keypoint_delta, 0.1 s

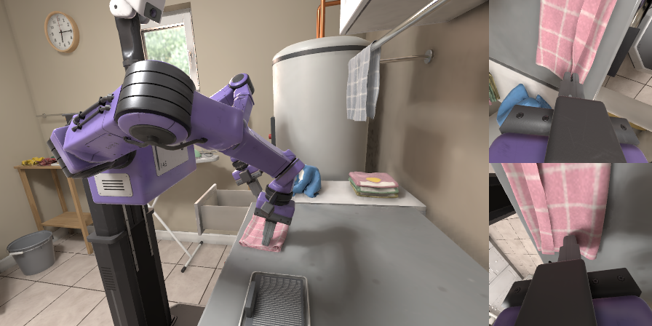R 37 355 532, -25 97 5, 94 26 -22, 0. L 36 316 733, 40 91 -9, -89 42 21, 2. Base. Camera 1222, -2 25 97, 100 6 0

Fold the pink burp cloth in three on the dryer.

R500503499496498502504501500 L499485497513496497519489496 B500500500
